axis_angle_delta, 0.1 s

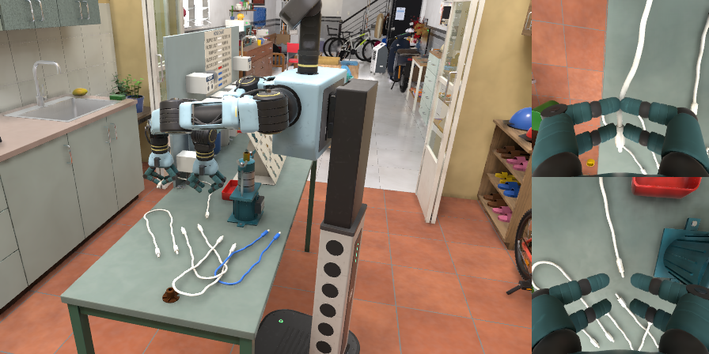R 374 79 96, 2 -5 -100, -96 -28 0, 22, tips 19 -19 109, 19 19 109, -19 19 109, -19 -19 109. L 559 85 88, 0 -1 -100, -95 -31 0, 0, tips 18 7 107, 19 -7 107, -19 -11 107, -19 10 107. Base. Camera -324 1185 722, 36 -84 -40, -92 -40 3

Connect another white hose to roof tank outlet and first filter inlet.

right position: 0.5 -0.8 -2.4; rotation: 0.14 0.05 0.99 4.9; gripper: 2.3; thumb: 0.0 0.0 0.0; index: 0.0 0.0 0.0; middle: 0.0 0.1 0.0; ring: 0.0 0.0 0.0
left position: 0.0 0.0 0.0; gripper: 0.1; thumb: 0.0 -1.1 -1.0; index: 0.0 1.8 -1.7; middle: 0.0 1.8 -1.6; ring: 0.0 -1.8 -1.6
base: 0.0 0.0 0.0
